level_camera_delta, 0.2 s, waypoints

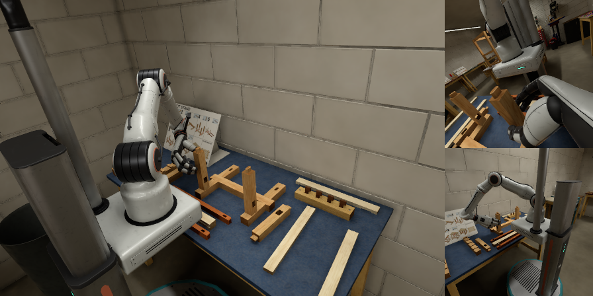R -176 648 1051, 70 50 -51, -59 1 -80, 47, tips 21 32 176, 33 101 179, 9 100 178, -14 59 83, -31 58 75. Base. Camera 804, -5 47 88, 100 10 0

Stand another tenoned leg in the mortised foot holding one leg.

R500500500500500500502t501499500i501501500m500501500r500499504l501498507 B500500500
